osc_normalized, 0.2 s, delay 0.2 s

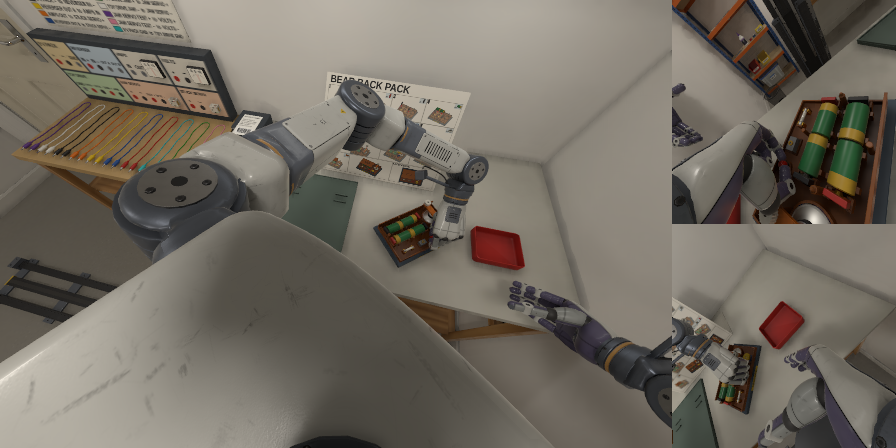R 442 -135 146, -18 89 -41, 79 -11 -60, 96, tips 15 -12 123, 21 106 124, 4 106 125, -13 107 122, -28 104 102. L 501 69 22, 0 -3 -100, 83 55 -2, 1, tips 18 -35 105, 19 -57 108, 6 -44 65, -10 -42 58, -22 -41 52. Base. Head 47 60. Camera 93 49 630, 33 36 -87, 74 -68 0

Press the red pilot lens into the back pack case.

[0.000, 0.000, 0.000, 0.000, 0.000, 0.000, -1.00, 0.000, 0.000, 0.000, 0.000, 0.000, 0.000, 0.000, 0.000, 0.000, 0.000, 0.000, 0.000, 0.000, 0.000, 0.000, 0.000, 0.000, 0.003, 0.000, 0.000, 0.000, 1.00, 0.000, 0.000, 0.000, 0.000, 0.000, 0.000, 0.000, 0.000, 0.000, 0.000, 0.000, 0.000, 0.000, 0.000, 0.000, 0.000, 0.000, 0.000, 0.000, 0.000]
